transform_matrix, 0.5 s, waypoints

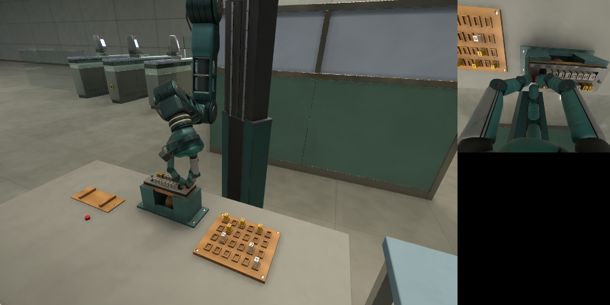R 294 241 131, 0 0 -100, 6 -100 0, 8, tips 0 -13 152, 11 6 152, -10 6 152. Base. Camera 526 756 486, -53 -73 -43, -81 59 2
matrix: 0.998 0.062 0.001 0.294 0.062 -0.998 0.001 0.241 0.001 -0.001 -1.000 0.131; gripper: 0.008; thumb: 0.000 -0.013 0.152; index: 0.011 0.006 0.152; middle: -0.010 0.006 0.152
base: 0.000 0.000 0.000

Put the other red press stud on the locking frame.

matrix: 0.998 0.062 0.002 0.294 0.062 -0.998 0.002 0.241 0.002 -0.002 -1.000 0.143; gripper: 0.022; thumb: 0.000 -0.019 0.153; index: 0.017 0.010 0.153; middle: -0.017 0.010 0.152
